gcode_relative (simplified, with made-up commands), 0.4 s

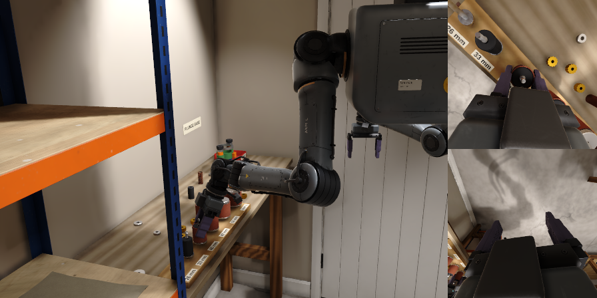R 535 8 180, 0 0 -100, 0 -100 0, 94. L 73 585 69, -17 40 -90, 92 39 0, 43. Base. Camera -1079 329 668, 95 14 -27, 13 -99 -4

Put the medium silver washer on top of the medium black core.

T2 G91 G1 X0.0 Y0.0 Z1.0 A0.0 B0.0 C0.0 S58.5
